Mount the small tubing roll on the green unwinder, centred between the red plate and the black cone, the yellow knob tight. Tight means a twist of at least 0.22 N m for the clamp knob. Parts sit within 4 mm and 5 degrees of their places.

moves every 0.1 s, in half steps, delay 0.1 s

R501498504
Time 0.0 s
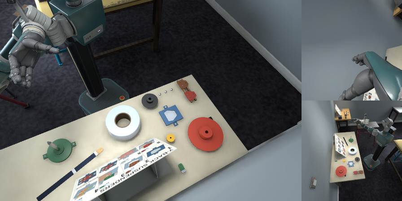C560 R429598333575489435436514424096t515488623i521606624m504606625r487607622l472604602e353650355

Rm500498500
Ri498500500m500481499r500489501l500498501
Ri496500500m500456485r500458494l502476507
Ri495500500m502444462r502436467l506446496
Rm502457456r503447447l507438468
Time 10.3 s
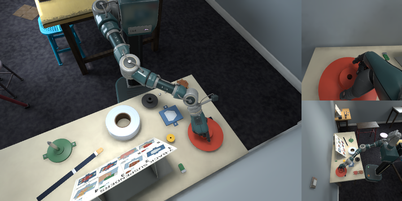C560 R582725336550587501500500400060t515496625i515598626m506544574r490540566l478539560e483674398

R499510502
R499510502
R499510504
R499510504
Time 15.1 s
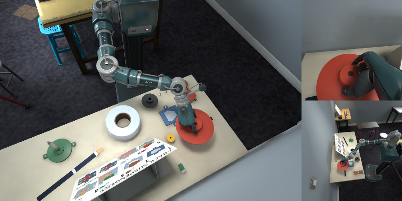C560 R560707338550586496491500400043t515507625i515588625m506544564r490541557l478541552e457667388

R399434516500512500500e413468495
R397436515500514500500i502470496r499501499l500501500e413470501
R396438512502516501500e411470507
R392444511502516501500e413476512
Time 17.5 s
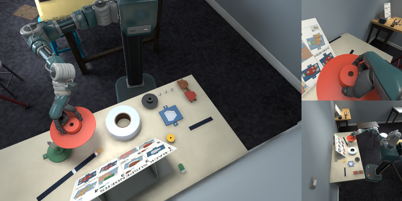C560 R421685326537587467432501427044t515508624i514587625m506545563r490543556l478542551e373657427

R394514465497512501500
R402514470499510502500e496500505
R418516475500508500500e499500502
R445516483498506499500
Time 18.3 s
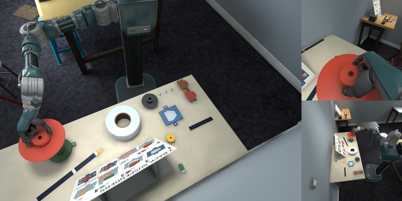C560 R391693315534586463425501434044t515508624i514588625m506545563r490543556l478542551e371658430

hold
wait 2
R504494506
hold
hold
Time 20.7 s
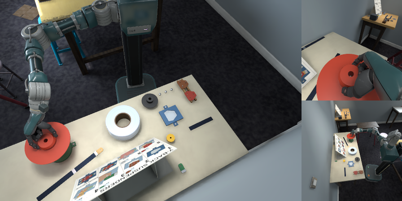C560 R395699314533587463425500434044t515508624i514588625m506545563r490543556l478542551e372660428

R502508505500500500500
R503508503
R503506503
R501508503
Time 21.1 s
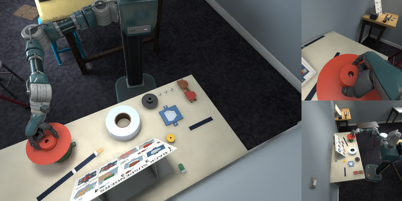C560 R395702314533587463425500434044t515508624i514588625m506545563r490543556l478542551e372660428

hold
Rt503530496
hold
hold
R503512503
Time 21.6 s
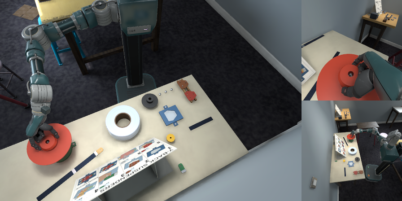C560 R395703314533587463425500434044t515507625i514587625m506545563r490543556l478542551e372661428

R503530503
R502546505e502504494
R502552505
R501552504
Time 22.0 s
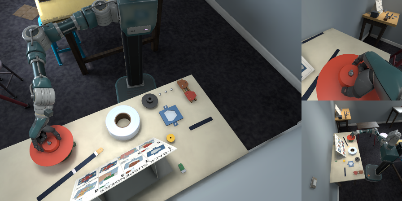C560 R395710314533587463425501434044t516508625i514588625m506545563r490543556l478542551e372662428

R502554505
R502548505
R502540505
R502528505
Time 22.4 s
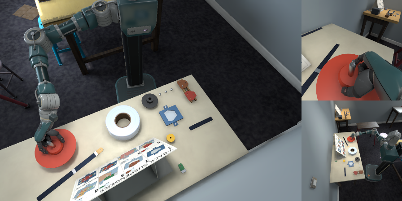C560 R395721314533587463425500434044t516508625i514588625m506545563r490543556l478542551e373664427

R502518505
R503512503
R503510503
hold
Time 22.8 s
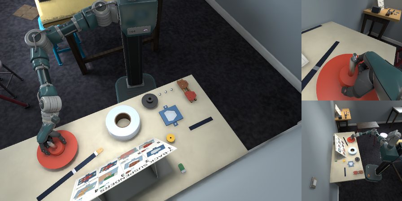C560 R395725314533587463425500434044t516508625i514588625m506545563r490543556l478542551e374666426

hold
R501496503500500500500
hold
hold
R501498503
R501496503
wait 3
Rt502529496i503471497
R503500503t501514500i501486500
R503504503t500499500i500501500
R503506503502500501500
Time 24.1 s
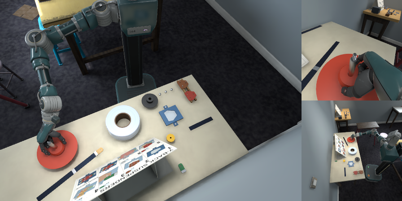C560 R394725314533587463425500434044t516507625i515588625m506545563r490543556l478542551e374666426

Rt500498500i500501500
Rt500498500i500501500
Rt500497500i500503500
Rt499491500i500508500m500499505r500500503l500500502
Rt499490500i500509500m500498507r500500504l501498505
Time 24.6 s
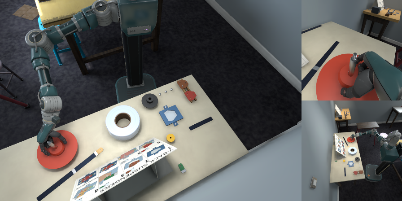C560 R395726314532587463425500434049t517504625i515591625m506545563r490543556l478542551e374666426

Rt498491499i500509499m500498507r501496505l500498503
Rm500500506r500498505l501498505
Rt499503500i500496501m500500505r500498506l501499505
Rt499516502i500483502m500501501r500500502l501499502
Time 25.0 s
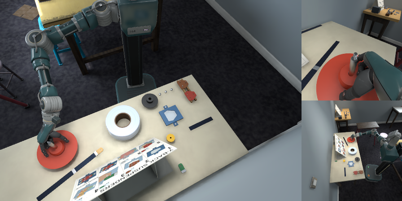C560 R395726314533587463425500434062t516494624i515600625m506543571r490540562l478540556e374666426

Rt500527502i501472502m500500497r500501498l500501498
R501502504t500526501i501473501r500500497l501500497
R499496508t500516499i501483499m500500497r500500497
R493484513t499509500i500489500m500500497r500500497l501501498
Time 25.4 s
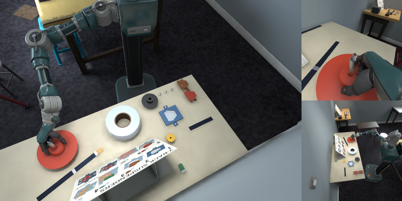C560 R394725314533587463425500434044t517507626i516588627m506543570r490541562l479540556e374666426

R486464521t499504500i500493500m500500497l500500498
R479440529t498500500i499496500m500500497r500500497l500500498
R473420539500498500500t499498499i500499499m500500497r500501497l500500498
R469410540500494500500t499488498i499513498m500500506r500500505l500499505
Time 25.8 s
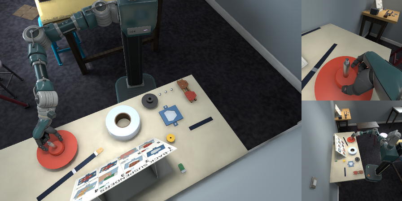C560 R391717318532587463425500434039t516509626i515583627m506544566r490540559l479540554e371664430

R492416546497486503500i500512499m500500506l500499505
R531436555495476507500m500500506
R571464559495466509500t500496500m500500504r500500503l500500502
R587486554492462510500
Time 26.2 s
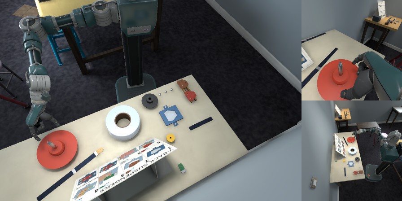C560 R395702329534588466436495423056t515498624i515596625m506543572r490540564l479539558e365658443

R591500549492460510500r500500502l500500501
R590504546492460510500
R586502545492460510500
R583502542492462510500
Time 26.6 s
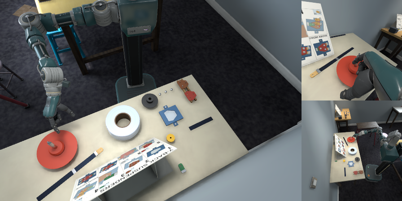C560 R411703337536588470457487411057t515497625i515596625m506543574r490540566l478539559e364658446

R581502541492462510500
R581502541494460511500
R582502544492460510500
R582500544492460510500
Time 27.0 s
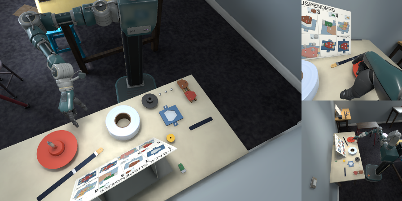C560 R427703345536590475484480403057t515497625i515596625m506543574r490540566l478539559e364658447

R586502545492462510500
R589502544492462510500
R594504548492462510500
R599502550492462510500
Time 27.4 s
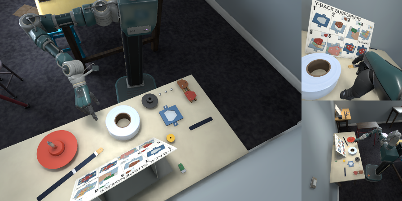C560 R444704354535591480512474404057t515497625i515596625m506543574r490540566l478539559e364659445

R597510549495464509500e514508460
R587522541495472507500e516508459
R565532527496482505500
R539538516
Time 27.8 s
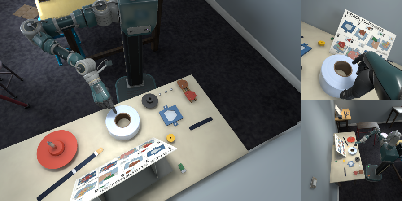C560 R462707363534593484534472410057t515497625i515596625m506543574r490540566l478539559e367661437

R517528506500498500500
hold
R502502501
hold
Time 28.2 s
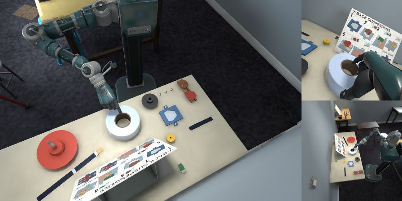C560 R466712364534593484536472411057t515497625i515596625m506543574r490540566l478539559e369663433

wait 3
Rt500499500i501502500m500500505
Rt500496500i504505500m499504523
Rt500493499i506508499m499526543
Rt500492499i507507499m500550544
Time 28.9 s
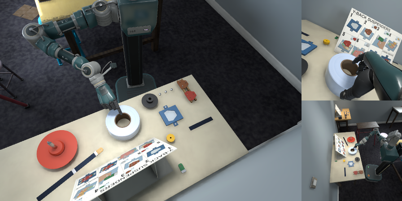C560 R466712364534593484536472411059t515496625i516598625m506543581r490540566l478539559e369663433

Ri505505499m501559528
Rm501536508
Rm501520500
Rt500499500
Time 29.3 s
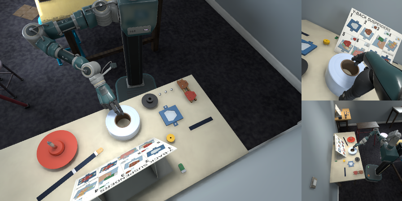C560 R466712364534593484536472411096t515489623i523606624m506600626r490540566l478539559e369663433

hold
Rm500501500
R501502503t500508501i500497501m500496500
R501512503t500512501i500491501m500490500
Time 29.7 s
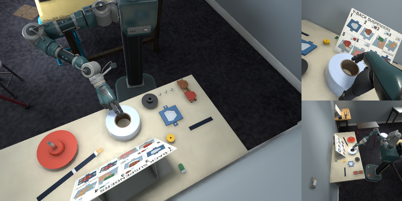C560 R466712364534593484536472411096t515488623i524606624m506606625r490540566l478539559e369663433

R499526502t500513501i500489501m500488500
R502532501t500510501i500488500m500488500
R501534503t500504502i500499500m500498500r500500499
R501532503497500501500t500493499i500499500m500498500r499500500
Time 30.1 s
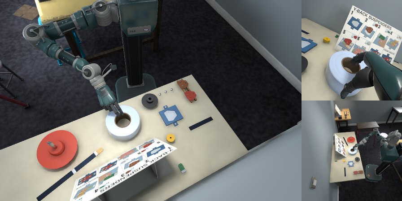C560 R465716363534593484536472411078t515501625i523594625m506594625r490540566l478539559e370664433

R501532503t500496498i500498500m500498500
R501530503
R501526503
R501514503t500503500r501500500
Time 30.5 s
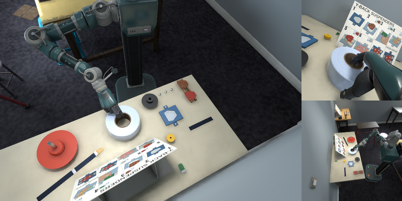C560 R465723363533593484536471411078t515499625i523591625m506591625r489540566l478539559e370667432

R503504503t500504500
Rt500510501i500495501m500495500r500500499l501500499
Rt500501500i501500500m500500501r499500500l501500500
Rt500503500i500498500m500498500r499500500
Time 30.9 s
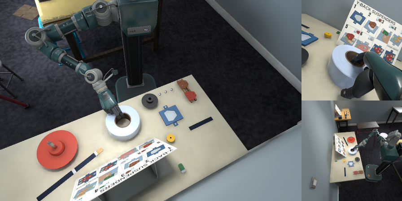C560 R466725364533593484536471411072t515503625i523590626m506590625r490540566l478539559e371668432

Rt500498499m500497500r500500501
Rt500501499i500496499m500495499
Rt500502500i500496500m500495500
Rt500505500i500495500m500495500
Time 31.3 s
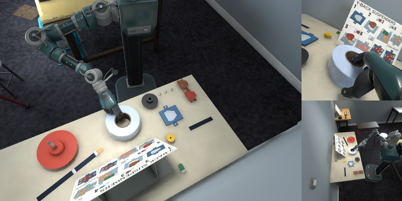C560 R466725364533593484536471411067t515505624i524588625m506586625r490540566l479539559e371668432

Rt500505500i500494500m500495500
Rt500504500m500499500
R501500503t500504500i500501500m500501500
Rt500504500i500501500m500501500
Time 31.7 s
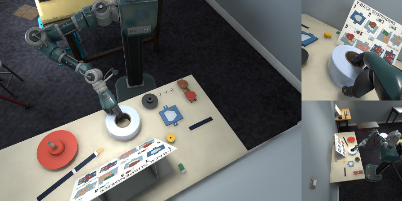C560 R466725363533593484536471411058t515510624i524583625m506582625r490540566l479539559e371668432

Rt500504500
Rt500504500
Rt500504500
Rt500504500
